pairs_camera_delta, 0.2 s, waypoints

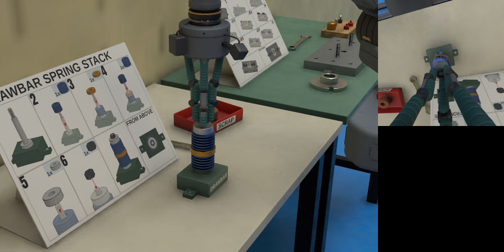R 30 -20 1178, 0 91 41, -2 41 -91, 18. Camera 631, 0 -91 -41

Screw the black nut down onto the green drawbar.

position x=+1 y=+0 z=-1 rotation rx=-0.4 ry=+26.9 rz=+12.2 grip=-18
